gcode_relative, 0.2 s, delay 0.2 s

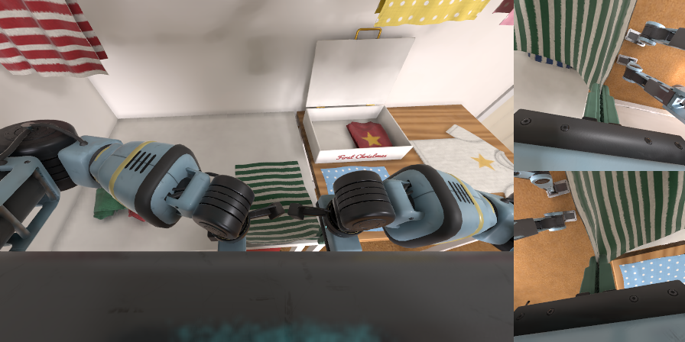R 283 -155 262, 3 0 -100, 100 6 3, 2. L 274 45 266, 4 0 -100, -100 -7 -4, 2. Base. Head 0 55. Camera 144 0 736, 57 0 -82, 0 -100 0

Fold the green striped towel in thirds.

T1 G91 G1 X0.4 Y0.1 Z4.8 A0.0 B0.0 C0.0 S0.0
T2 G91 G1 X0.5 Y-0.1 Z3.0 A0.0 B0.3 C0.0 S0.0
